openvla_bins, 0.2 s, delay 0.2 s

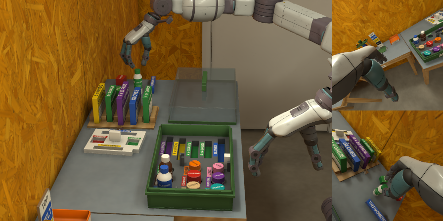R -117 -198 2170, 2 90 44, -94 17 -31, 29, tips 21 33 153, 30 83 155, 6 83 155. L 271 123 1194, 2 90 44, 100 -4 3, 119, tips 21 14 152, 30 -130 154, 6 -130 154. Base. Camera 913, -2 -90 -44

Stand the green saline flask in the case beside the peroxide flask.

128 135 131 128 128 128 42 128 131 128 128 124 128 128 125 128 128 128 128 128 128 128 255 128 128 128 128 128 128 128 128 128 128 128 128
